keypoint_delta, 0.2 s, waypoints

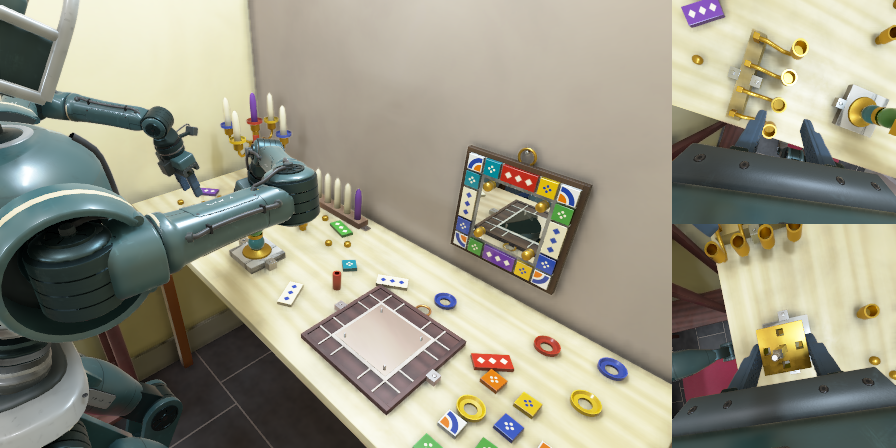R -206 565 958, -28 91 31, 74 0 67, 58. L -392 554 1064, 18 96 20, 77 -1 -64, 49. Base. Camera 707, 1 53 85, 100 -1 0

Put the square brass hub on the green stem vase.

R500500500504501504495501496 L500500500 B500500500
